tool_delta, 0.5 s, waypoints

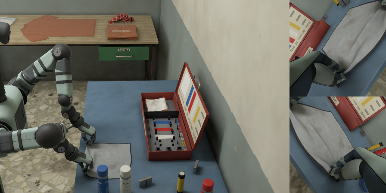R -241 1112 1174, 0 100 1, 97 -1 24, 0, tips 13 32 105, 17 40 105, 3 43 106, -11 38 102. L -252 1112 1370, 0 100 0, -100 0 10, 0, tips 13 -30 105, 18 -42 105, 3 -40 105, -11 -39 103. Base. Camera 1132, 1 52 86, 100 -3 0

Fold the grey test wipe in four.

R500504472501500501500t503529486i498485493m501491495r500500500 L499496472501500500500t503475489i498515493m501506496r500501500 B500500500
